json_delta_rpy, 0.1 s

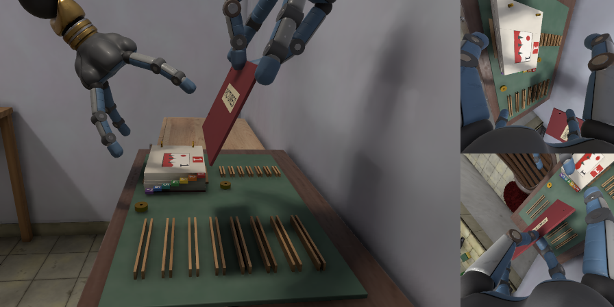R 695 -166 1183, -42 0 -91, 91 1 -42, 0, tips 0 -8 178, 121 0 175, 0 9 178, -116 0 177. L 549 55 1056, 66 0 -75, 46 79 41, 195, tips 0 120 173, 122 0 171, 0 -123 171, -123 0 171. Base. Camera 613 -627 1217, 13 93 -34, 99 -12 5

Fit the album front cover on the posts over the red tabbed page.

{"right": {"position": {"x": -0.3, "y": 14.7, "z": -0.2}}, "left": {"position": {"x": 3.1, "y": -11.8, "z": 20.4}, "rotation": {"roll": 0.8, "pitch": -2.0, "yaw": -0.8}, "thumb": {"thumb_x": 0.0, "thumb_y": -1.3, "thumb_z": 2.0}, "index": {"index_x": -1.4, "index_y": 0.0, "index_z": 1.2}, "middle": {"middle_x": 0.0, "middle_y": 2.2, "middle_z": 1.0}, "ring": {"ring_x": 1.5, "ring_y": 0.0, "ring_z": 1.0}}}
